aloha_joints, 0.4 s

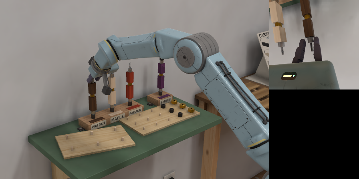R joints -8 43 0 65 -19 36 5, 810 86 1072, 67 0 -74, -1 100 -1, 24. Torso joints 493. Base. Camera -316 831 1598, 70 -60 -39, -64 -77 1
[-0.141, 0.751, -0.007, 1.126, -0.333, 0.622, 0.087, 0.33, 0.493, 0.000, 0.000, 0.000]

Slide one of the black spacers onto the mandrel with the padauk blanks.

[-0.059, 0.602, 0.023, 1.438, -0.283, 0.425, 0.099, 0.42, 0.493, 0.000, 0.000, 0.000]
